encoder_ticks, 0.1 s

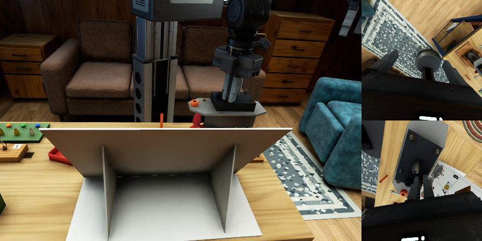R joints 108 20 -124 98 -60 13 -111, 542 -187 213, 0 0 -100, 99 14 0, 9. L joints 123 22 -129 78 -72 35 141, 608 281 368, 0 0 -100, 0 -100 0, 110. Torso joints 813. Base. Camera 899 -651 484, -64 55 -54, 60 79 8
3281,2273,634,3162,1361,2200,781,9,3447,2300,578,2934,1232,2444,3649,110,813,0,0,2048

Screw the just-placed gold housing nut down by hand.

3253,2287,687,3152,1311,2183,1121,0,3447,2301,578,2934,1232,2444,3649,110,813,0,0,2048
